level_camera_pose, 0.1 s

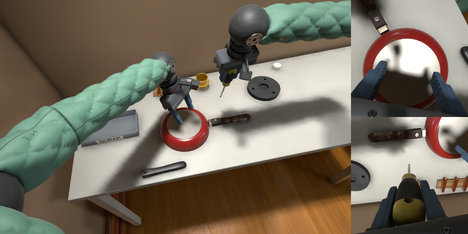R 129 471 491, -7 97 25, -96 1 -28, 33. L -22 600 443, 28 95 -17, -54 0 -84, 68. Base. Camera 716, -8 81 58, 100 10 0
R532618373493597525404501472033 L495650361528595483446500416068 B500500500

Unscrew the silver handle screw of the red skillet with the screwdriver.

R530618371501598518400500504000 L491656361538591482458500409071
